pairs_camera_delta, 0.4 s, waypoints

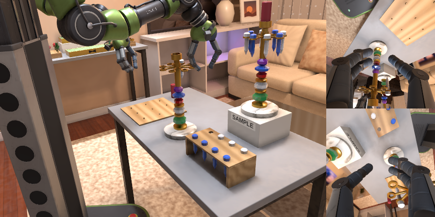R 146 -154 956, 8 92 39, -99 12 -10, 31, tips 0 -25 145, 12 24 146, -12 23 146. L -133 -179 1147, 38 90 22, 43 -38 82, 31, tips 0 25 145, 12 -24 147, -12 -24 147. Base. Camera 538, -7 -92 -39

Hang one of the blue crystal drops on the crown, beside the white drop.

R: position x=-38 y=+179 z=-37 rotation rx=+0.2 ry=+0.1 rz=-0.4 grip=+1 thumb thumb_x=+0 thumb_y=+0 thumb_z=+0 index index_x=+0 index_y=+0 index_z=+0 middle middle_x=+0 middle_y=+0 middle_z=+0 | L: position x=+0 y=+0 z=+0 grip=-1 thumb thumb_x=+0 thumb_y=-1 thumb_z=+0 index index_x=+0 index_y=+0 index_z=+0 middle middle_x=+0 middle_y=+0 middle_z=+0
